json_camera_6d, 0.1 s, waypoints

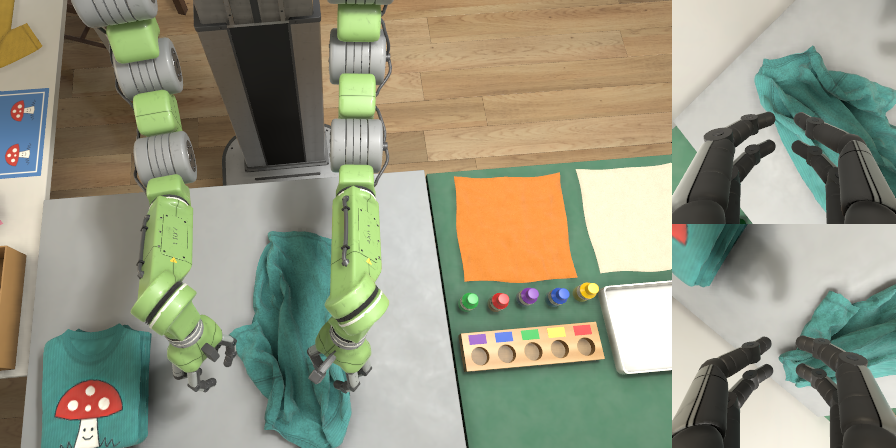R -230 263 986, 9 59 80, 56 -70 45, 26, tips 18 -21 147, 18 21 147, -18 22 147, -18 -21 147. L 1 270 986, -12 61 78, -79 -54 30, 20, tips 19 18 147, 18 -18 146, -18 -18 146, -18 17 146. Base. Camera 1179, 0 -32 -95
{"right": {"position": [-0.230, 0.263, 0.986], "rotation": [-0.822, -0.411, 0.394, 0.563, -0.696, 0.446], "gripper": 0.026, "thumb": [0.018, -0.021, 0.147], "index": [0.018, 0.021, 0.147], "middle": [-0.018, 0.022, 0.147], "ring": [-0.018, -0.021, 0.147]}, "left": {"position": [0.001, 0.270, 0.986], "rotation": [-0.607, 0.580, -0.544, -0.786, -0.540, 0.301], "gripper": 0.020, "thumb": [0.019, 0.018, 0.147], "index": [0.018, -0.018, 0.146], "middle": [-0.018, -0.018, 0.146], "ring": [-0.018, 0.017, 0.146]}, "base": [0.000, 0.000, 0.000]}

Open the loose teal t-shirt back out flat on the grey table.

{"right": {"position": [-0.233, 0.254, 0.997], "rotation": [-0.764, -0.483, 0.428, 0.641, -0.647, 0.412], "gripper": 0.026, "thumb": [0.018, -0.021, 0.146], "index": [0.018, 0.021, 0.147], "middle": [-0.018, 0.022, 0.147], "ring": [-0.018, -0.021, 0.147]}, "left": {"position": [-0.007, 0.270, 0.993], "rotation": [-0.501, 0.644, -0.578, -0.858, -0.456, 0.236], "gripper": 0.022, "thumb": [0.019, 0.019, 0.147], "index": [0.018, -0.019, 0.147], "middle": [-0.018, -0.019, 0.147], "ring": [-0.018, 0.019, 0.147]}, "base": [0.000, 0.000, 0.000]}
